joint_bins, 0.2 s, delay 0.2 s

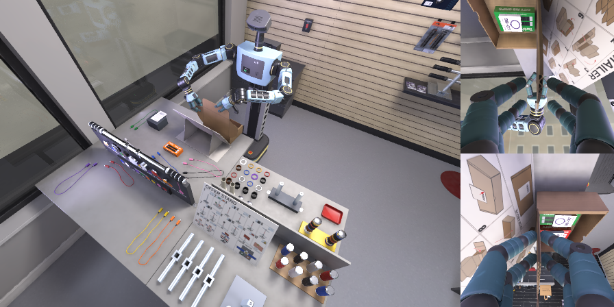R joints 71 45 -71 75 106 -76 -156, 563 -175 979, 1 56 -83, -100 0 -1, 1, tips 19 -7 131, 19 10 132, -19 9 132, -19 -7 132. L joints 84 33 -74 76 116 -71 -142, 563 31 1104, 1 -71 -71, 100 -1 2, 27, tips 18 20 131, 19 -23 131, -19 -23 131, -19 23 131. Torso joints 733. Base. Camera 1385 678 1930, -51 -34 -79, -58 81 3

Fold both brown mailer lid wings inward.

128 128 128 128 128 128 128 0 128 135 124 128 118 120 128 118 120 128 138 120 127 126 127 127 127 130 128 24 128 126 128 128 131 128 128 130 128 128 126 128 128 128 128 128
